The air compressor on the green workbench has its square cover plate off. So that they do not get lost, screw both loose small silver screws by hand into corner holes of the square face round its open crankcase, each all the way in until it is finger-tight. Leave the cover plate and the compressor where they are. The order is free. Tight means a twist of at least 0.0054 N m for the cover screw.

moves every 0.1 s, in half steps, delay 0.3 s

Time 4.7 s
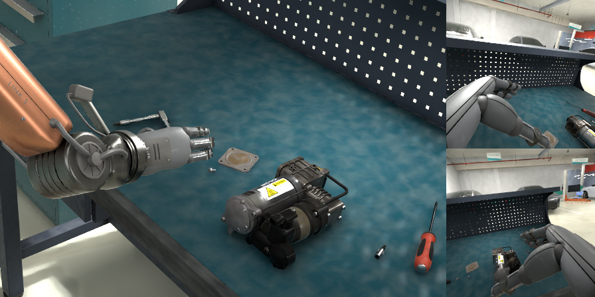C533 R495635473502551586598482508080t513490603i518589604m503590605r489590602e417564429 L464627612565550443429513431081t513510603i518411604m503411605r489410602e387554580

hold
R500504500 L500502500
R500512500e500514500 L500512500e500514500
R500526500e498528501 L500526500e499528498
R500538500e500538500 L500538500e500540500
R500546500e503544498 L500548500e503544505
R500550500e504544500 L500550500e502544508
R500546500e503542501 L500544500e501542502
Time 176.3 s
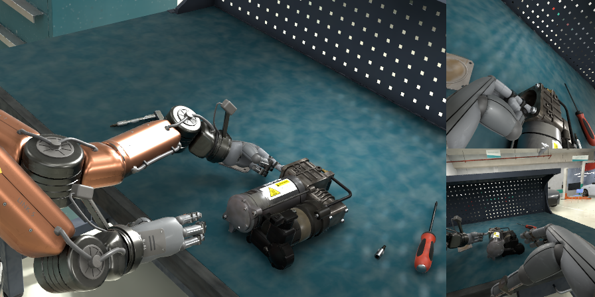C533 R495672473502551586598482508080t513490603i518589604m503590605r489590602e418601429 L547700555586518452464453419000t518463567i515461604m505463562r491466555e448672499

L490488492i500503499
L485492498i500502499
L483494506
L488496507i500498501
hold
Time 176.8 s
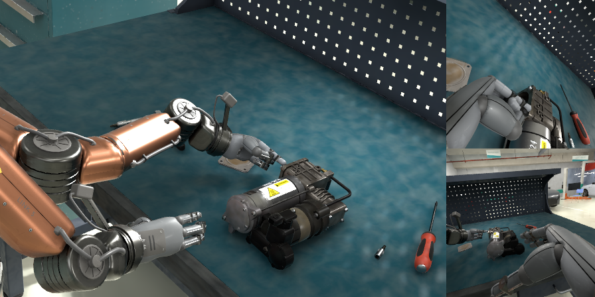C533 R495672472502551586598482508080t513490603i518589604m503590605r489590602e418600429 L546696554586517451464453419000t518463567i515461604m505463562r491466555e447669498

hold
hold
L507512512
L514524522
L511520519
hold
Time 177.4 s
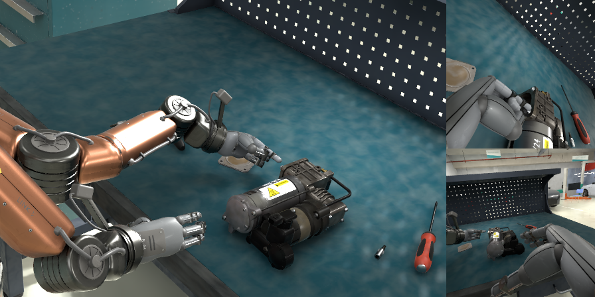C533 R495672472502551586598482508080t513490603i518589604m503590605r489590602e418600429 L544695555586517452464453419000t518463567i515460605m505463562r491466555e447669497

hold
hold
L500484496
L498474489
L503484486
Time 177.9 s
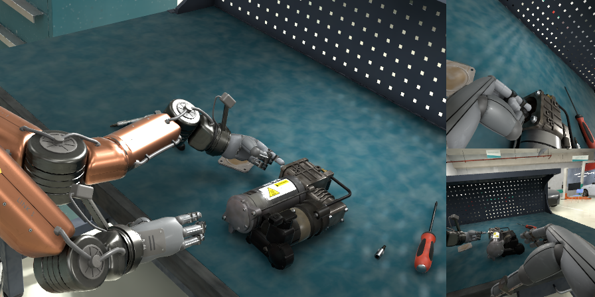C533 R495672472502551586598482508080t513490603i518589604m503590605r489590602e418600429 L547699558586517451464453419000t518463567i515460605m505463562r491466555e449671500

L508500486
L503506486
L492502486
L487502489
L488504491
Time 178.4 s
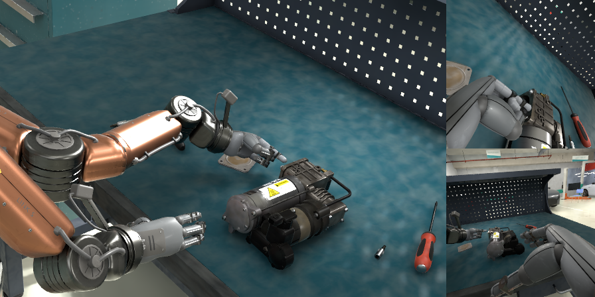C533 R495672472502551586598482508080t513490603i518589604m503590605r489590602e418600429 L547696555586517452464453419000t518463567i515460605m505463562r491466555e448669499

L489512493
L493514497
L498514501i499498500
L502516503
L507514507i499497501
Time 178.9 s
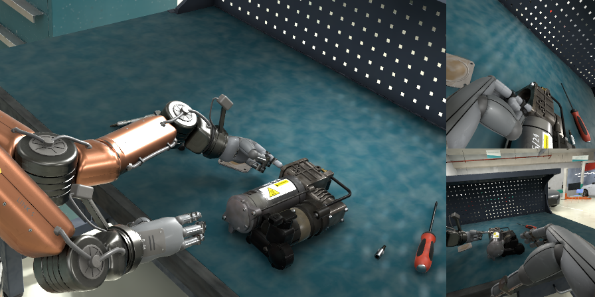C533 R495672472502551586598482508080t513490603i518589604m503590605r489590602e418600429 L545697552586517452464453419000t518463567i515461604m505463562r491466555e446670496

L511506510i499495502
L511498510i499498501
L510494508i499498501
L509490506
L507486503
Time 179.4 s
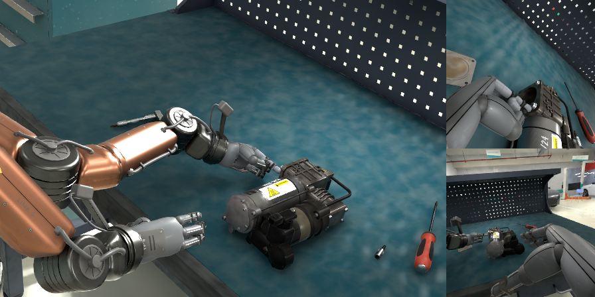C533 R495672473502551586598482508080t513490603i518589604m503590605r489590602e418600429 L546701554586518451464453419000t518463567i515460604m505463562r491466555e447672497

L502484499i500501500
L498484497
L494486494
L490492492i500502499
L488498488i500502499
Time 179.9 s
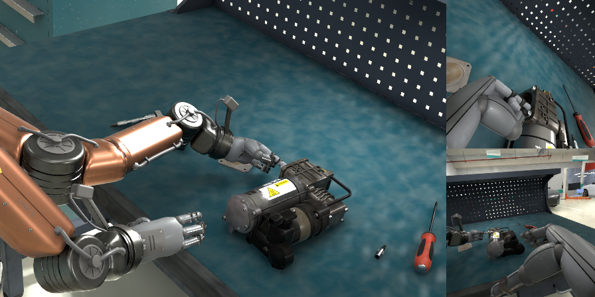C533 R495672472502551586598482508080t513490603i518589604m503590605r489590602e418600429 L548698555586518452464453419000t518463567i514458605m505463562r491466555e448670499

L487504489
L489512493i500499500
L493512497i500500501
L498514501
L502514503i500498501
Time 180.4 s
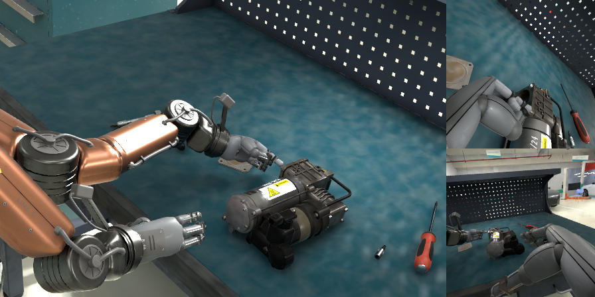C533 R495672472502551586598482508080t513490603i518589604m503590605r489590602e418600429 L545697553586518452464453419000t518463567i515462604m505463562r491466555e446670496

L504512507i500498501
L508508509
L512500512i499496502
L512494509i499496501
L510488505i499496501
